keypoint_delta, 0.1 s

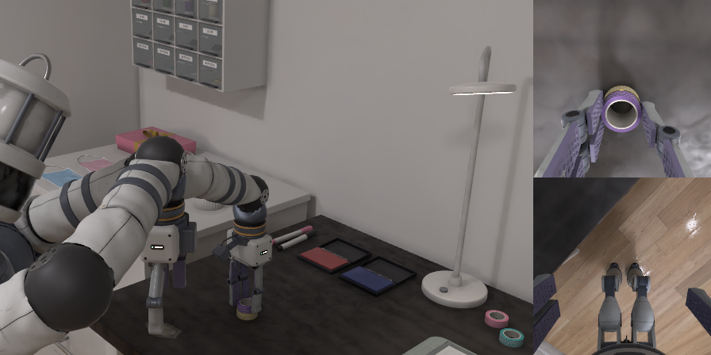R -133 553 918, 0 100 0, -3 0 -100, 120. L -14 734 1263, 0 100 0, 68 0 -73, 38. Camera 771, 1 35 94, 100 -3 0

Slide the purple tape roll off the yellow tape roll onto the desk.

L505500505497500503503500497
